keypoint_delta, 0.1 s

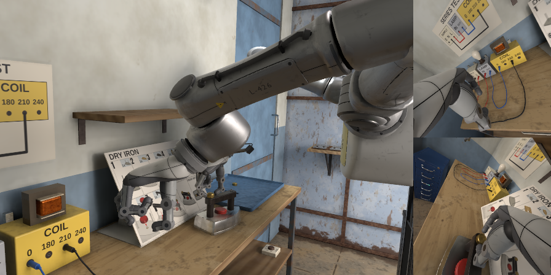R 21 331 1005, 0 100 0, -85 0 -53, 17, tips 16 27 122, 18 74 123, 7 47 80, -11 43 71. L -110 238 537, -16 99 -5, 98 16 -12, 19, tips 16 -26 122, 17 -75 123, 6 -47 80, -11 -43 71. Base. Camera 448, 0 13 99, 100 -3 0

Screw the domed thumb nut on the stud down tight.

R501500500499501488501501513t500504500i500496500m500500500r500500499 L500500500504501499495500500t499500500i499500500m500500500r500500500 B500500500
